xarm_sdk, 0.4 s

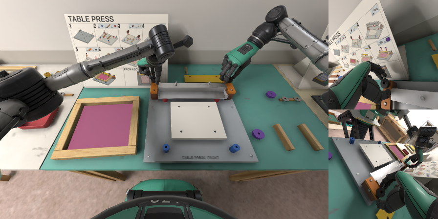R 558 -286 90, 0 1 -100, -43 90 1, 35, tips 15 22 124, 23 72 125, 6 72 125, -10 40 66, -22 39 59. L 554 43 90, -1 -1 -100, -87 -50 1, 35, tips 15 -22 124, 24 -72 125, 6 -72 125, -10 -41 66, -22 -39 60. Base. Head 0 46. Camera 144 0 441, 57 0 -82, 0 -100 0
right.set_servo_cartesian([558.1, -285.8, 90.3, 179.6, 0.4, -154.2])
right.set_gripper_position(313)
right.move_thumb(14.9, 21.6, 124.4)
right.move_index(23.4, 71.9, 125.3)
right.move_middle(6.3, 72.2, 125.2)
right.move_ring(-9.9, 39.9, 66.1)
right.move_little(-21.7, 39.2, 59.3)
left.set_servo_cartesian([554.3, 43.1, 90.3, 179.4, -0.4, -60.1])
left.set_gripper_position(311)
left.move_thumb(15.2, -22.0, 124.5)
left.move_index(23.9, -72.0, 125.3)
left.move_middle(5.9, -72.3, 125.4)
left.move_ring(-10.0, -40.5, 65.8)
left.move_little(-21.6, -39.1, 59.7)
base.move(0.0, 0.0, 0.0)
head.move(0.1, 46.3)

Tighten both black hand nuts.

right.set_servo_cartesian([557.3, -286.7, 90.9, 179.7, -0.2, -144.3])
right.set_gripper_position(314)
right.move_thumb(14.1, 21.4, 124.4)
right.move_middle(5.7, 72.4, 125.2)
right.move_ring(-9.9, 40.1, 65.5)
right.move_little(-21.4, 39.2, 58.8)
left.set_servo_cartesian([553.8, 43.7, 89.8, 180.0, 0.4, -50.0])
left.move_thumb(15.1, -21.6, 124.5)
left.move_middle(5.9, -72.0, 125.4)
left.move_ring(-10.0, -40.3, 66.0)
left.move_little(-21.4, -39.1, 59.8)
base.move(-0.1, 0.1, 0.0)
